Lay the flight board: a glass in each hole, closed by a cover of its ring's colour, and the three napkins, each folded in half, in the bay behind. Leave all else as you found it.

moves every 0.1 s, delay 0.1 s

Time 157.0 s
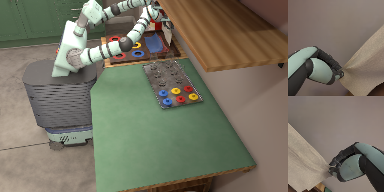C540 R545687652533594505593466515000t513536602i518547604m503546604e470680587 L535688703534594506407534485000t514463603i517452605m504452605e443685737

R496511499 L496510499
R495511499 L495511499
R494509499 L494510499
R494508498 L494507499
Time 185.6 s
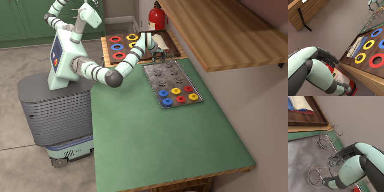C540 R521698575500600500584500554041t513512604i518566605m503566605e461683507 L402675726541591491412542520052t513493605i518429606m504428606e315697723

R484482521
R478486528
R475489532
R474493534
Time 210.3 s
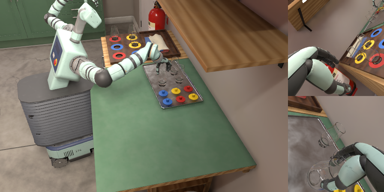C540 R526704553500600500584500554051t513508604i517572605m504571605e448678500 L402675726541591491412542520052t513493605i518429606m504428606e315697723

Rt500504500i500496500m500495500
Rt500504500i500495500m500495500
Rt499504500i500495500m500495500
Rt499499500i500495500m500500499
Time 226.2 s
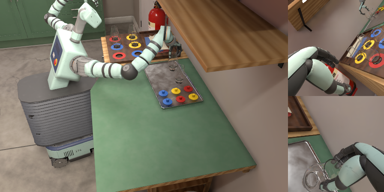C540 R545693582500600500583500556040t513504605i518557605m503556605e478687528 L402675726541591491412542520052t513493605i518429606m504428606e315697723

R475488509500494500500
R469492511500492500500
R465496511500491500500
R462498511500489501500
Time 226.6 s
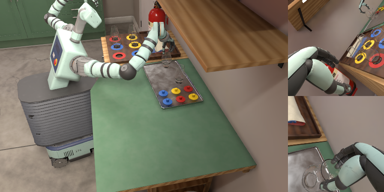C540 R532690587501600500576499565039t513504605i518557605m503555605e475686523 L402675726541591491412542520052t513493605i518429606m504428606e315697723

R461498512501488501500
R460498512501487501500
R460498512500487501500
R461498512500486501500
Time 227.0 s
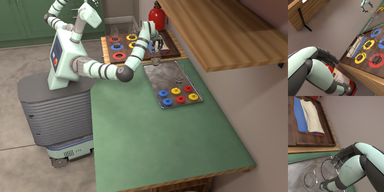C540 R515690593501600500563500578039t513504605i518557605m503555605e472685519 L402675726541591491412542520052t513493605i518429606m504428606e315697723

R461498512500485501500
R461498513500485501500
R461498514501485501500
R462498515501484501500
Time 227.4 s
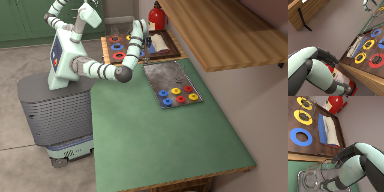C540 R498690599501600500544500590039t513504605i518557605m503555605e471684518 L402675726541591491412542520052t513493605i518429606m504428606e315697723

R463498516500483501500
R465498517500483501500
R467498517500483501500
R468498517500483501500
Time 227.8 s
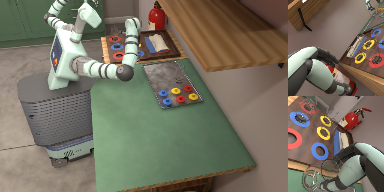C540 R483690607500600499520500598039t513504605i518557605m503555605e474685522 L402675726541591491412542520052t513493605i518429606m504428606e315697723

R469498518501483500500
R469498520501484500500
R469498522500487501500
R472499523500490501500
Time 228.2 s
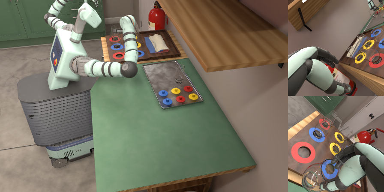C540 R470690616500600500497500600039t513504605i518557605m503555605e479684532 L402675726541591491412542520052t513493605i518429606m504428606e315697723

R476500523501492500500
R480500521501494500500
R482501520500496500500
R484502518
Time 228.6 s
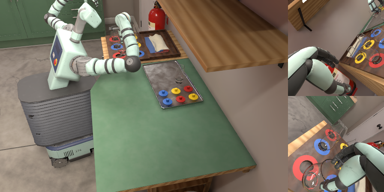C540 R461691626500600500487501599039t513504605i518557605m503555605e483683543 L402675726541591491412542520052t513493605i518429606m504428606e315697723

R486504515501499500500
R489506511
R492508507
R494508505
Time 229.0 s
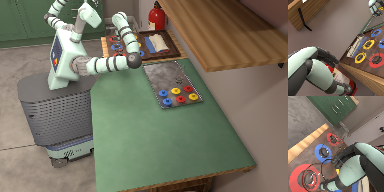C540 R456694632500600500486500599039t513504605i518557605m503555605e484684549 L402675726541591491412542520052t513493605i518429606m504428606e315697723

R496506503
R497502501
hold
hold
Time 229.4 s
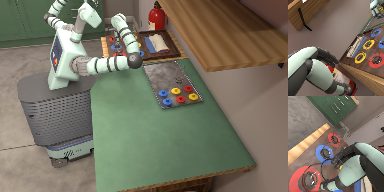C540 R455697633500600500486500599039t513504605i518557605m503555605e485685550 L402675726541591491412542520052t513493605i518429606m504428606e315697723

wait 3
R500499498
hold
R500498499
hold
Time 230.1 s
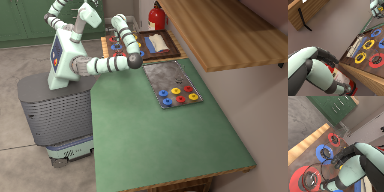C540 R455697633500600500486500599039t513504605i518557605m503555605e485685550 L402675726541591491412542520052t513493605i518429606m504428606e315697723

hold
R502499498499500503500i499491498m501499500
R504500497499500506500
R503503497
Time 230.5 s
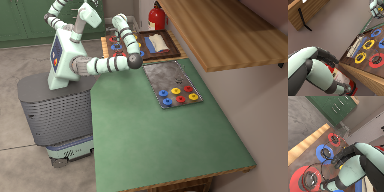C540 R456697633496600499486500599040t513504605i518558605m504556605e485686549 L402675726541591491412542520052t513493605i518429606m504428606e315697723

R500506498
R499506499
R499505499
R499503499
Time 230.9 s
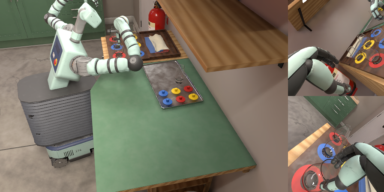C540 R456700633495600499486500599040t513504605i518558605m504556605e485689549 L402675726541591491412542520052t513493605i518429606m504428606e315697723

R499501499
R499500499
hold
Rt502513499m500498499
hold
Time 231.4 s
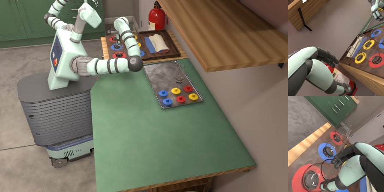C540 R456701633495600499487500599040t513505605i518558605m504556605e485689548 L402675726541591491412542520052t513493605i518429606m504428606e315697723

Rt501509499i499493498
Rt500503500i500498499m500499500
Rt499499500i500501500m500501500
Ri500501500m500502500
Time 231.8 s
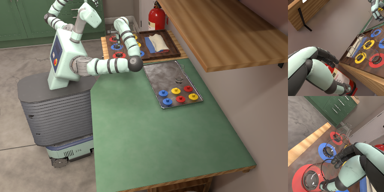C540 R456701633495600499486500599041t513503604i518559605m504556605e485689548 L402675726541591491412542520052t513493605i518429606m504428606e315697723

Rt500498500i500502500m500503500
Ri500502500m500503500
Rt500494500i500507500m500507500
Rt500490499i500517500m500518500
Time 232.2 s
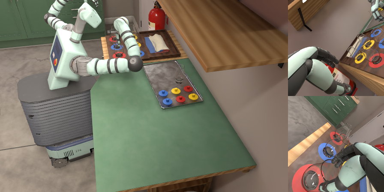C540 R456701633495600499486500599048t513500604i518562605m504560605e485689548 L402675726541591491412542520052t513493605i518429606m504428606e315697723

Ri500517500m500518500
Rt500496500
Rt500501501
Rt500503501m499502500
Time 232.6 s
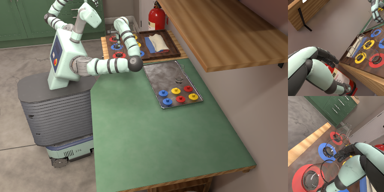C540 R456701633495600499486500599073t513492604i518578605m504578605e485689549 L402675726541591491412542520052t513493605i518429606m504428606e315697723

Rt500505500
Rt500505500
Rt500504500
R500498499
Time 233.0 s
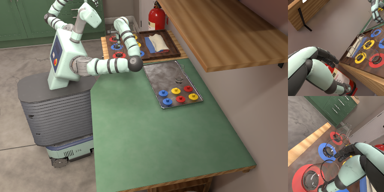C540 R456701633495600499486500599067t513498605i518579605m503578605e485689549 L402675726541591491412542520052t513493605i518429606m504428606e315697723

R500493499
R500486498
R500480498
R502476496500500499500e499491503
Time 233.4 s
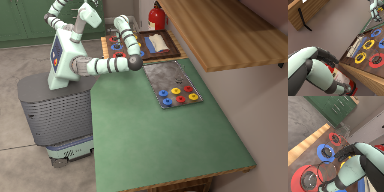C540 R456696633495600499486500599067t513499605i518579605m503578605e485686549 L402675726541591491412542520052t513493605i518429606m504428606e315697723

R510476490500500497500
R519479484501500496500
R527486478501502497500
R533493473500504498500
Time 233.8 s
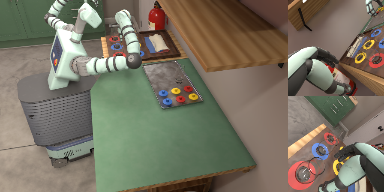C540 R464688627499600500488500599067t513499605i518579605m503578605e483683544 L402675726541591491412542520052t513493605i518429606m504428606e315697723

R536497472500508499500
R536497472500511500500
R536498472500514500500
R535499473499516499500
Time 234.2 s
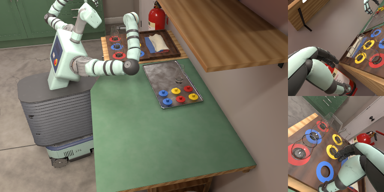C540 R481687614499600501503499600067t513499605i518579605m503578605e479685531 L402675726541591491412542520052t513493605i518429606m504428606e315697723

R534498473499516499500
R533498474500517500500
R533499474500517500500
R534499474499516499500
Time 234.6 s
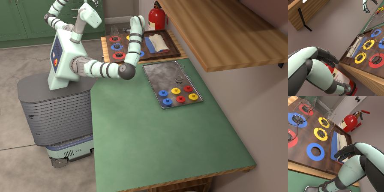C540 R496687603499600501529500596067t513499605i518579605m503578605e474684522 L402675726541591491412542520052t513493605i518429606m504428606e315697723

R535498473499516499500
R535498473500516499500
R535499473500516499500
R534499473500516499500
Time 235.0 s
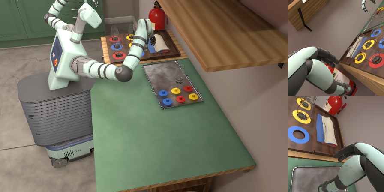C540 R512687591499600500551500586067t513499605i518579605m503578605e471684518 L402675726541591491412542520052t513493605i518429606m504428606e315697723

R533499474500517499500
R532499475500517500500
R533499475500516500500
R535499474499516499500
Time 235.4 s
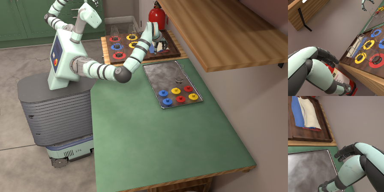C540 R527687579499600501571500570067t513499605i518579605m503578605e470684517 L402675726541591491412542520052t513493605i518429606m504428606e315697723

R535500473499515499500
R535500474500513499500
R534500475500509499500
R532502477499505499500
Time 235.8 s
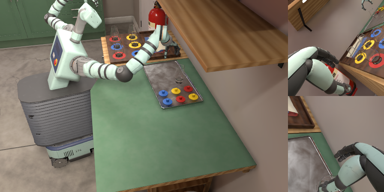C540 R543688567499600501583500556067t513499605i518579605m503578605e473685520 L402675726541591491412542520052t513493605i518429606m504428606e315697723

R527509480
R521515485
R513519490
R506521495
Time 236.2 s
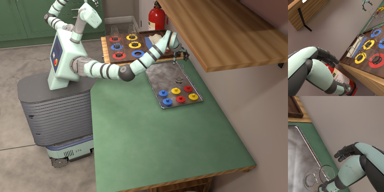C540 R552695560499600500584501554067t513499605i518579605m503578605e475688523 L402675726541591491412542520052t513493605i518429606m504428606e315697723

R501519498
R499516500
R499513500
R499509500
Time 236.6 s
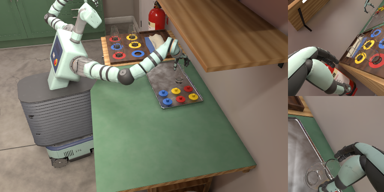C540 R553703559500600500584500554067t513499605i518579605m503578605e474691520 L402675726541591491412542520052t513493605i518429606m504428606e315697723

R499504500
hold
R498499500
hold
hold
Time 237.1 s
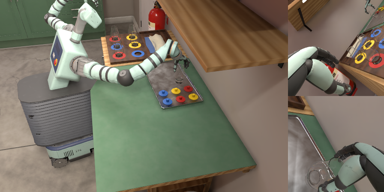C540 R553705559500600500584500554067t513499605i518579605m503578605e474691519 L402675726541591491412542520052t513493605i518429606m504428606e315697723

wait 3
R499498500
hold
hold
Rt500502500i500497500m500497500
Rt500504500i500495500m500495500
Ri500495500m500495500
Rt500503500i500496500m500496500
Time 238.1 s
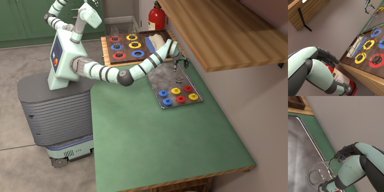C540 R553704560500600500584500554061t513502605i518575605m503575605e474691519 L402675726541591491412542520052t513493605i518429606m504428606e315697723

Rt500503500i500497500
Rt500503500
Rt499500500
Rt500505500i500496500m500497500
Rt500503500i500497500
Rt500503500i500495500m500495500
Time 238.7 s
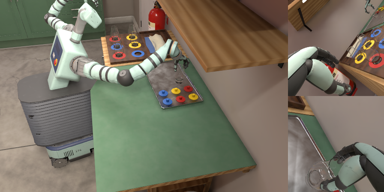C540 R553704560500600500584500554051t513507605i518570605m503571605e474691519 L402675726541591491412542520052t513493605i518429606m504428606e315697723

Rt500503500i500495500m500495500
Rt500503500i500495500m500495500
Rt500503500i500495500m500495500
Rt500499500i500501500m500495500
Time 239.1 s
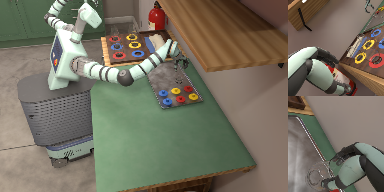C540 R553704560500600500584500554044t513509605i518565605m503565605e474691519 L402675726541591491412542520052t513493605i518429606m504428606e315697723

Rt500504500i500498500m500499500
Rt500511499i500495499m500499499
Rt501516498i500491498m500498499
Rt501514498m500497499
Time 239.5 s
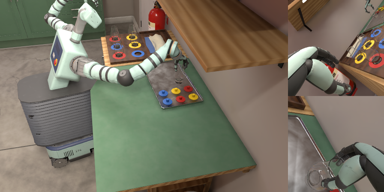C540 R553704560500600500584500554042t513510605i518564605m503565605e474691519 L402675726541591491412542520052t513493605i518429606m504428606e315697723

Rt501515498i499490499m500494499
R498498500t501514498
hold
Rt500510499i500492499m501496499
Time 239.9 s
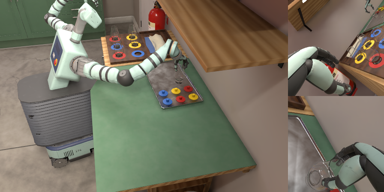C540 R553704560500600500584500554041t513511605i517564606m503564605e474691519 L402675726541591491412542520052t513493605i518429606m504428606e315697723

R499493500i500493499
R499487500
R499482500
R497478501
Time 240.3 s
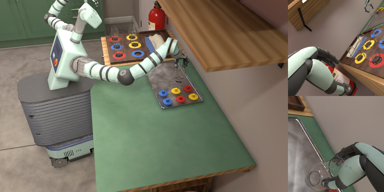C540 R553700560500600500584500554041t513510605i518564606m504565605e475690521 L402675726541591491412542520052t513493605i518429606m504428606e315697723

R491477505t501512498i500492498m500495499
R485479511t501513498i500491498
R478482517t501515498i499490498
R474486521m500495499
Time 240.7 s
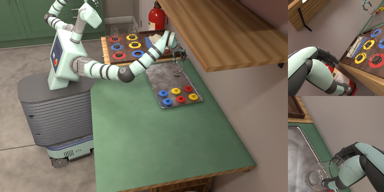C540 R547692565500600500584500554041t513510604i518563605m503564605e474687521 L402675726541591491412542520052t513493605i518429606m504428606e315697723

R471491524
R470496525
R469498525
R469498525
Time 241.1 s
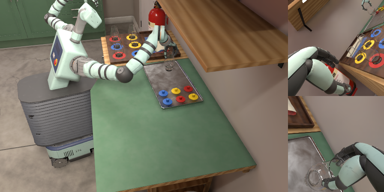C540 R535690576500600499584500554041t513510604i517563605m503564605e472685518 L402675726541591491412542520052t513493605i518429606m504428606e315697723

R469498525
R469498525
R469498526
R470498527
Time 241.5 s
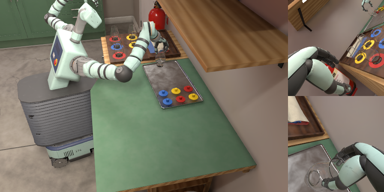C540 R521690587500600499584500554041t513510604i517563605m503564605e472684518 L402675726541591491412542520052t513493605i518429606m504428606e315697723

R471498527
R472498528
R473498529
R475498530
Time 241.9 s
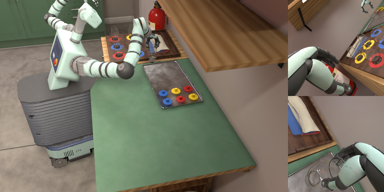C540 R509690600500600499584500554041t513510604i517563605m503564605e475682524 L402675726541591491412542520052t513493605i518429606m504428606e315697723

R476498531
R477498531
R478498531
R479498531
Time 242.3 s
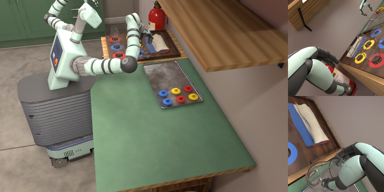C540 R500690615500600499584500554041t513510604i517563605m503564605e479678535 L402675726541591491412542520052t513493605i518429606m504428606e315697723

R481498529
R484498527
R487500525
R488502523
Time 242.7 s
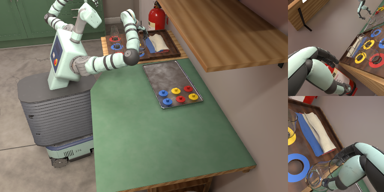C540 R493690628500600499584500554041t513510604i517563605m503564605e481675546 L402675726541591491412542520052t513493605i518429606m504428606e315697723

R490504520
R491504516
R493506512
R495507509
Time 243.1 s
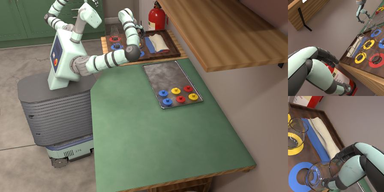C540 R489693636500600499584500554041t513510604i517563605m503564605e482674553 L402675726541591491412542520052t513493605i518429606m504428606e315697723

R496507506
R497506504
R498503502
hold
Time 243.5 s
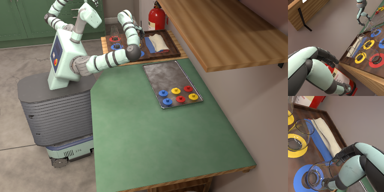C540 R488697638500600500584500554041t513510604i517563605m503564605e483675556 L402675726541591491412542520052t513493605i518429606m504428606e315697723

hold
hold
hold
R499498498
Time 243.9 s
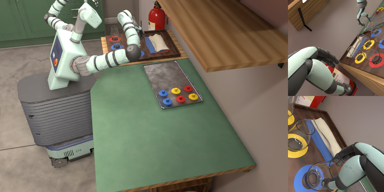C540 R488697638500600500584500554041t513510604i517563605m503564605e483675556 L402675726541591491412542520052t513493605i518429606m504428606e315697723

hold
R500498498
hold
R499498498
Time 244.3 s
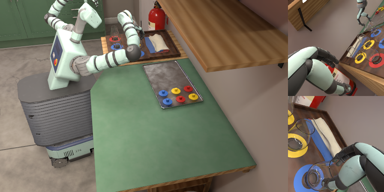C540 R488697638500600500584500554041t513510604i517563605m503564605e483675555 L402675726541591491412542520052t513493605i518429606m504428606e315697723

hold
hold
R500502499
R500507498
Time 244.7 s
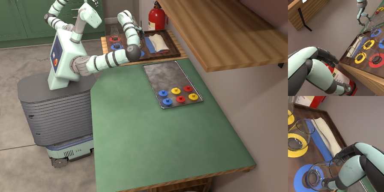C540 R488697638500600500584500554041t513510604i517563605m503564605e483676555 L402675726541591491412542520052t513493605i518429606m504428606e315697723

R499508498
R499507498
R499507499
R500507499
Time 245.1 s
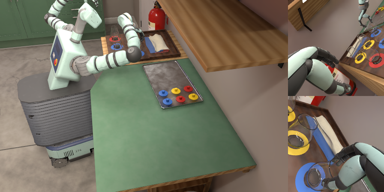C540 R488702638500600500584500554041t513510604i517563605m503564605e484678554 L402675726541591491412542520052t513493605i518429606m504428606e315697723

R500504499
R499501499
hold
hold
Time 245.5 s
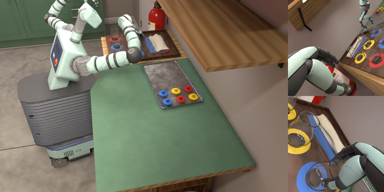C540 R488703638500600500584500554041t513510604i517563605m503564605e484679554 L402675726541591491412542520052t513493605i518429606m504428606e315697723

hold
Rt501511499i500493499m500496499
Rt500504500i500498500m500499500
Rt500499500i500501500m500501500
Rt500499500i500501500m500502500
Rt500499500i500502500m500502500
Rt500498500i500503500m500503500
Rt500495500i500507500m500507500
Rt500489500i500512500m500512500
